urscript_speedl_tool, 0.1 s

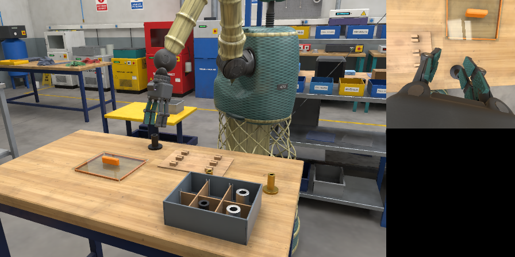R -152 349 1091, -19 95 -25, -77 1 64, 52. Base. Camera 1362, -1 33 94, 100 2 0

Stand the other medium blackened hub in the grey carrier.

speedl(in_tool([-0.083, 0.123, 0.036, -0.03, -0.02, 0.11]), a=5)
rq_move(137)
set_base([0.000, 0.000, 0.00])
